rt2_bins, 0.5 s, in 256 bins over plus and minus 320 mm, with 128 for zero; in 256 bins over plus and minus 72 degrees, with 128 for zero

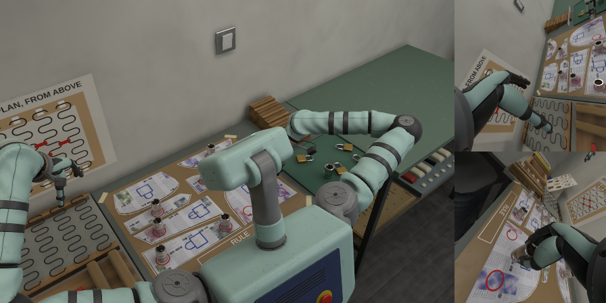R 409 -253 915, 0 -1 -100, 23 97 -1, 25, tips 13 21 104, 18 59 105, 3 60 105. L 466 328 1142, 0 0 -100, -77 64 0, 81, tips 13 10 103, 18 -89 104, 3 -90 105. Base. Camera -291 334 1800, 65 -39 -65, -53 -84 -3

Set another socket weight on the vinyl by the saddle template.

0 126 162 112 128 128 155 222 128 128 128 128 128 128 128 128 128 128 128 128 128 128 128 0 128 128 128 128 128 128 128 128 128 128 128 128
